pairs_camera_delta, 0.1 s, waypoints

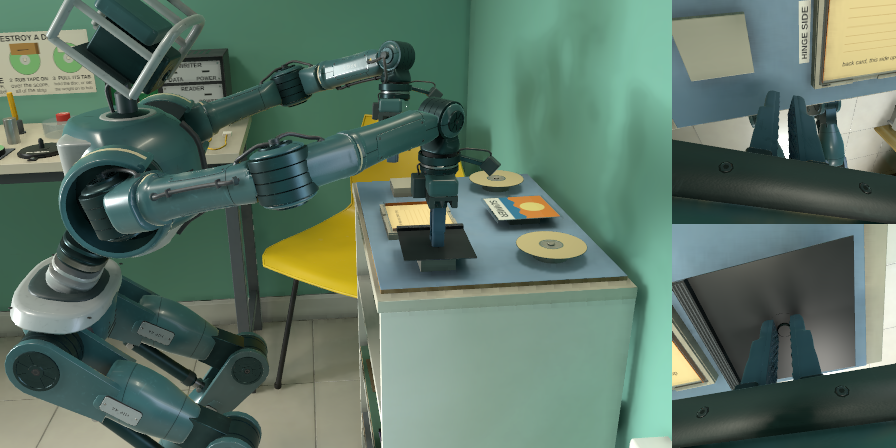R 174 22 1195, 3 93 38, 1 38 -93, 13. L 121 -144 1479, -2 98 17, -25 16 -96, 10. Base. Camera 537, -4 -93 -38

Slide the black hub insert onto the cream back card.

R: position x=+0 y=+1 z=+0 rotation rx=+0.3 ry=-0.3 rz=-0.2 grip=-3 | L: position x=+0 y=+1 z=-1 rotation rx=+0.4 ry=-0.5 rz=-0.2 | base forward=+0 left=+0 turn_left=+0.0
